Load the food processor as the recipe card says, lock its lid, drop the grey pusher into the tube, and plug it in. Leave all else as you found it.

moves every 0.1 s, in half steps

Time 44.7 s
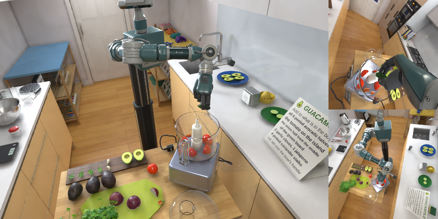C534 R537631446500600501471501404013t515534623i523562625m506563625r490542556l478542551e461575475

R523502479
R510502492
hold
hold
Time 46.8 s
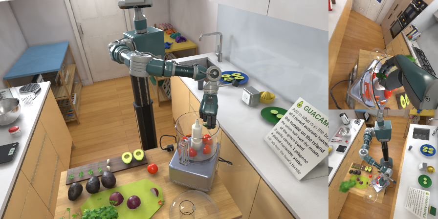C534 R541654439500600500474500403013t514534623i523561625m506562625r490543556l478542551e466590474

R500520504t501510497i500497499
hold
R500500504
hold
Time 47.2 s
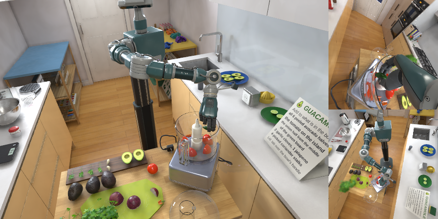C534 R541656439500600500475500403013t515533623i523561625m506562625r490543556l478542551e466591474

hold
Rt500505499i500498500m500497499
Rt499500500i499500500m500499500
Rt500499500i500501500m500501500
Rt500499500i500502500m500502500
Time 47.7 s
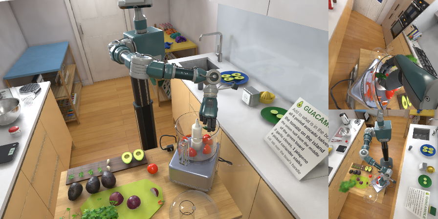C534 R541656439500600500475500403016t514532624i523561625m506563625r490543556l478542551e466591474

Rt500498500i500503500m500503500
R500498504t500495500i500505500m500505500r500499502l500499501
Rt500490500i500510500m500509500r500499504l500498504
Rt501491500l500499503
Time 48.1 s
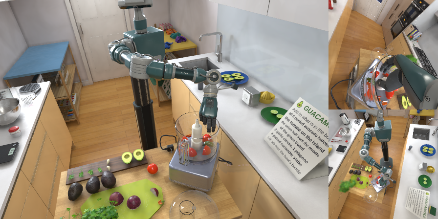C534 R541656439500600500475500403027t514527624i523568625m506569625r490542558l478541552e466591474

Rr500499506l501499505
Rt500497500
Rr500499505l500500503
Ri500501500r500500502l500500502
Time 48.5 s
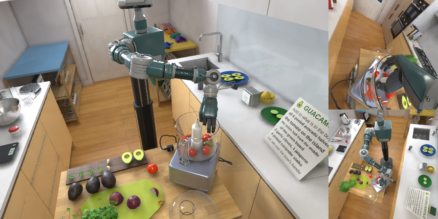C534 R541656439500600500475500403038t515520624i523573625m506574625r490540564l478540557e466591474

R500498504r500500502
R500496504l501500501
R500480504l501500501
R500452504e504470504
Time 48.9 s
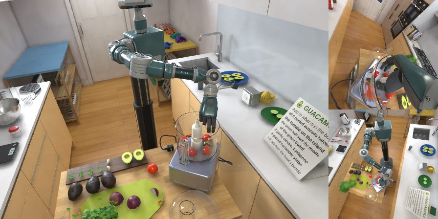C534 R541655439500600500475500403038t515520624i523574625m506574625r490540566l479540559e466590474

R500418502
R498390504
R470394501
R428422496500496502500
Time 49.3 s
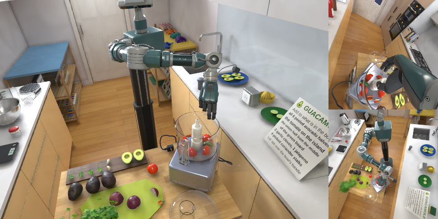C534 R539635439500600500475500403038t515520624i523574625m506574625r490540566l479539559e462579474

R389454491500492500500e388466463
R369480490500490500500e368474466
R363498491500490500500e362492473
R365508493500490502500e363504483
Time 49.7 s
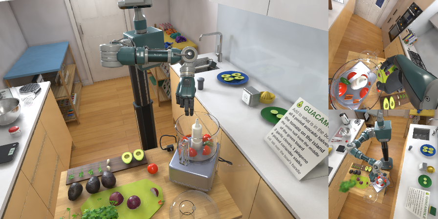C534 R512629437501600500481500402038t515520624i523574625m506574625r490540566l479539559e434574467

R373522492500490502500e368510495
R380542494500490502500
R392568495500490502500
R410592497500490500500
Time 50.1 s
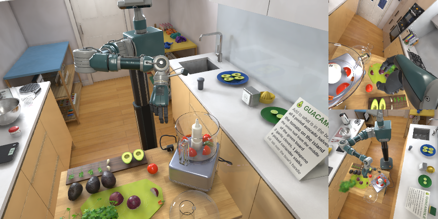C534 R486638435500600499489499401038t515520624i523574625m506574625r490540566l479539559e407579467

R432612497500490500500e428550510
R452622498500490502500
R464626500500490502500
R468630502500490500500e478558503
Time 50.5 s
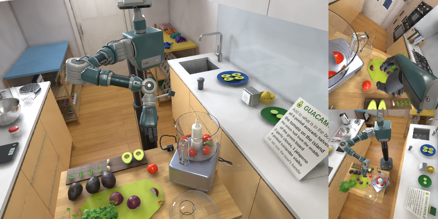C534 R475660434500600500495500400038t515520624i523574625m506574625r490540566l479540559e397590468

R470626501500492498500e488550501
R474616501500492498500e496548502
R482596503500494500500e502540500
R490570504e512530497
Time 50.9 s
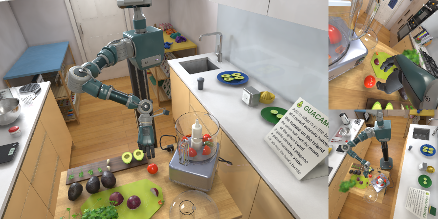C534 R469686434500600500502500400038t515520624i523574625m506574625r490540566l479540559e396600468

R500540504e508518498
R502516502
R500504502
hold
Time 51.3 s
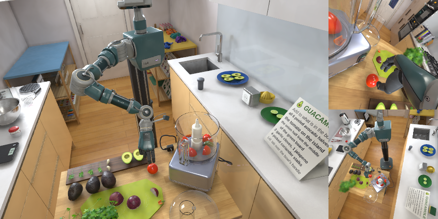C534 R468694434500600500502500400038t515520624i523574625m506574625r490540566l479540559e398603468

hold
hold
hold
R502498502
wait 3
R500506504t500493500i500506500m500506500
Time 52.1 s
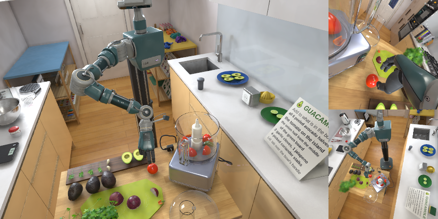C534 R468694434500600500502500400039t515520624i523574625m506574625r490540566l479540559e398603468

R500514504t500488500i500512500m500512500
R498518504t500484500i500516500m500516500
R500518504
R500518506
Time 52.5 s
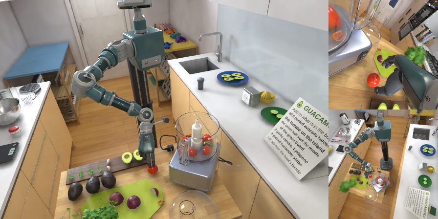C534 R468699434500600500502500400071t515504624i523591625m506590625r490540566l479540559e398605468

R500516506
R498516504
R498518504
R498518504
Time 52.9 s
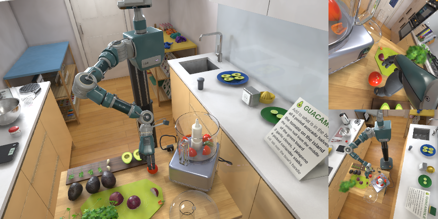C534 R468702434500600500502500400073t515503624i523591625m506591625r490540566l479540559e399607468

R500516504
R500518504
R500518504
R500516504
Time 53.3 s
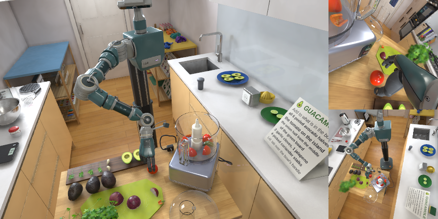C534 R467706434500600500502500400073t515503624i523591625m506591625r490540566l479540559e400610468

R500516504e506506500
R500518504e512504497
R500518504e508510500
R502518502e508510500
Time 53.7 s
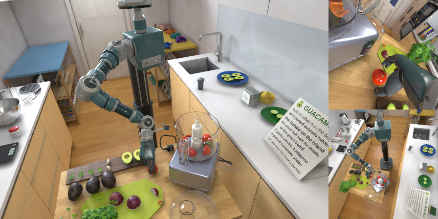C534 R467710435500600500502500400073t515503624i523591625m506591625r490540566l479540559e402611468

R500516502
R500516504
R500514504
hold
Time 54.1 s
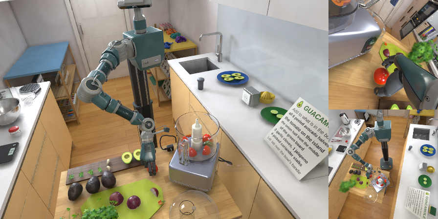C534 R467714435500600500502500400073t515503624i523591625m506591625r490540566l479540559e404613468

R500502502
hold
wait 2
Rt500508500i500493500m500494500
Rt500514500i500487500m500489500
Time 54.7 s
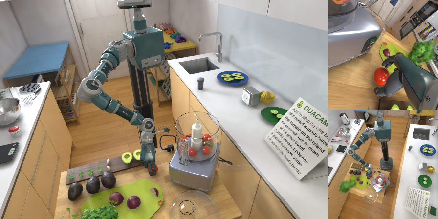C534 R467714434500600500502500400070t515505624i523589625m506590625r490540566l479540559e404613468

Rt500514500i500487500m500488500
Rt500501500i500499500m500496500
Rt501502500i500501500m500501499r500500499
Rt501507499i500498500m500499499r500500497l500500498
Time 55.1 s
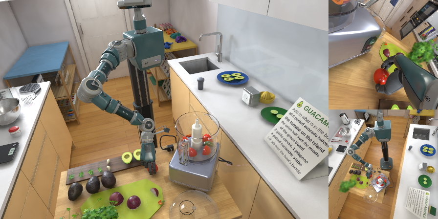C534 R467714434500600500502500400053t515514624i523581625m506581625r490540566l479540559e404613468

Rt501513499i500493500m500494499
Ri500493500r500500497l501500497
Rt500512499i500493500m500493500r500500497
Ri499492499m500493499r500500497l501501498
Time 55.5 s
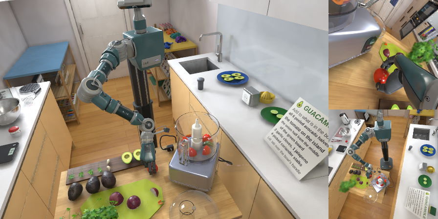C534 R467714434500600500502500400047t515517624i524579625m506580625r490540562l479540556e404613468

R502482502500498500500t501513498m500493499r500500497l500500498
R502452502500496500500r500500497l500500498
R506416502498488502500
R510388501498476504500r500501497l500501498e462436504
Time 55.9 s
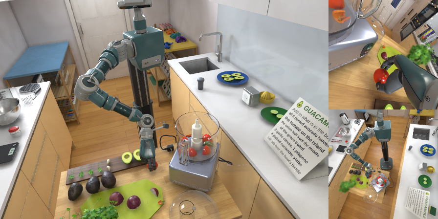C534 R468705434499600500506500400045t515518624i523577625m506579625r490540559l479540554e400609468

R516370501498462506500e462422506
R520364501498450508500
R522364501497442510500r500501499l500501499
R524362501495442510500e463432520
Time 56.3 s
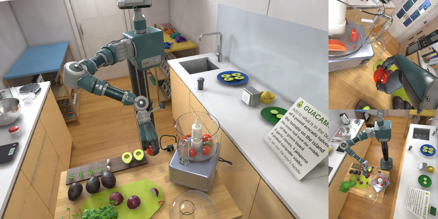C534 R471680434495600498535500406045t515518624i523577625m506579625r490541557l479541552e390593471

R526364501495442510500e471436519
R530368501495440510500r499501499e481444517
R540378500494440508500e493450512
R552392497492440506500e514456503
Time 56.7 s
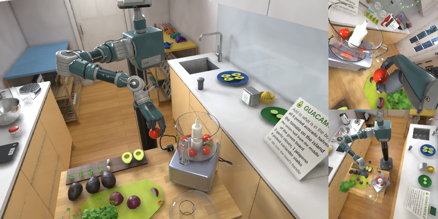C534 R477652433491599491571500430045t515518624i523577625m506579625r490542556l478542551e387580474

R570412497492438506500
R588430496490438504500
R604452493490440504500
R616472492490440502500
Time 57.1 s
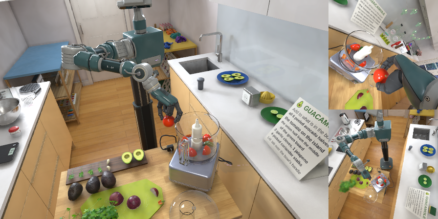C534 R496634431494598480596500474045t515518624i523577625m506579625r490542556l478542551e399574470

R622488492492442500500
R618496492492446500500e609528475
R598500495492456500500e595530483
R570500499494468498500e570528491
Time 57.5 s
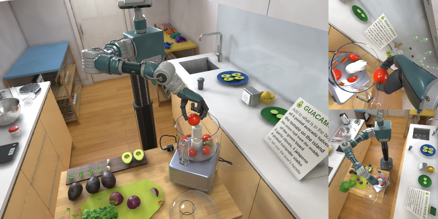C534 R521632428503597474599501512045t515518624i523577625m506579625r490542556l478542551e421579465

R538500500496480498500e542520496
R514498501
R504498502
hold
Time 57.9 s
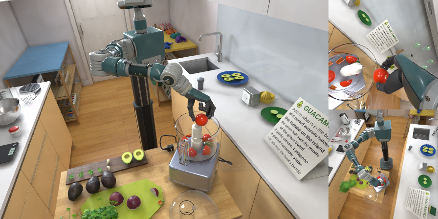C534 R526632427506596473598500521045t515518624i523577625m506579625r490542556l478542551e426581465

hold
hold
hold
hold
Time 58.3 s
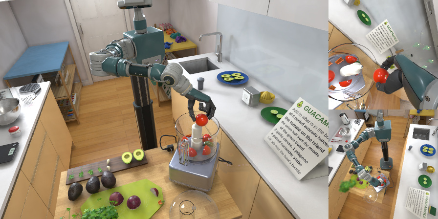C534 R527632427506596473598500521045t515518624i523577625m506579625r490542556l478542551e427581465

R498498506
hold
R500498506
hold
hold
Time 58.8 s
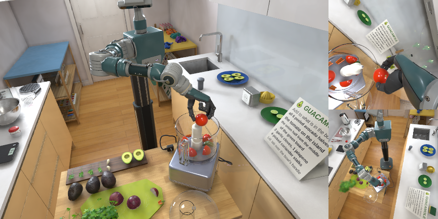C534 R526632427506596473598500521045t515518624i523577625m506579625r490542556l478542551e426581465

R496528504
R494560504
R494584502
R498588502e504540496
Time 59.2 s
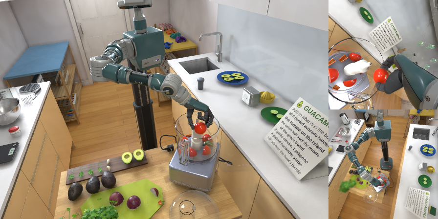C534 R525646427506596473598500521045t515518624i523577625m506579625r490542556l478542551e426586464

R500590504e510544496
R502586506e510548498
R500572506e510542498
R498552506e510530498
